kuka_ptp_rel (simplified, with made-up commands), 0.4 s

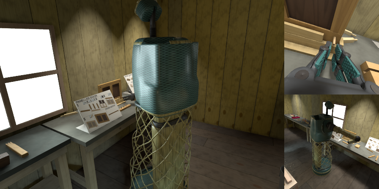R joints 72 44 60 100 -35 43 124, 809 -142 63, 86 36 -35, 39 -92 0, 14. Torso joints 819. Base. Camera -1017 830 738, 79 -53 -29, -57 -82 -4

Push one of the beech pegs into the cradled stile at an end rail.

PTP_REL {A1 -0.01, A2 -0.27, A3 0.06, A4 -0.30, A5 0.13, A6 -0.07, A7 0.01}
GRIP(0.0)
